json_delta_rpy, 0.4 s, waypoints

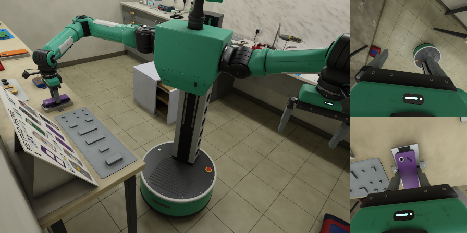R 438 -549 909, 0 1 -100, -37 -93 0, 47. L 512 496 1191, 0 0 -100, 0 -100 0, 110. Base. Camera 1050 346 1521, -75 -30 -58, -43 90 9

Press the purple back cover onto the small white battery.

{"right": {"position": {"x": 0.1, "y": 0.8, "z": -3.1}, "rotation": {"roll": -2.1, "pitch": -0.1, "yaw": 0.0}, "grip": 0.34}, "left": {"position": {"x": 0.1, "y": 0.1, "z": -0.4}, "rotation": {"roll": 0.0, "pitch": -0.1, "yaw": 0.0}}}
